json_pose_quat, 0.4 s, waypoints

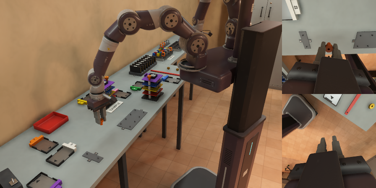R 391 -292 1067, 0 0 -100, 87 -50 0, 21. L 293 564 971, 0 1 -100, 12 -99 -1, 23. Base. Camera -554 1022 1604, 67 -57 -47, -66 -75 -4
{"right": {"position": [0.391, -0.292, 1.067], "rotation": [0.000, 0.865, 0.502, 0.000], "gripper": 0.021}, "left": {"position": [0.293, 0.564, 0.971], "rotation": [0.006, -0.998, -0.059, 0.000], "gripper": 0.023}, "base": [0.000, 0.000, 0.000]}

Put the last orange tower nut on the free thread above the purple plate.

{"right": {"position": [0.391, -0.293, 1.067], "rotation": [0.000, 0.865, 0.502, 0.001]}, "left": {"position": [0.337, 0.428, 1.001], "rotation": [0.000, -0.981, -0.192, 0.000], "gripper": 0.000}}
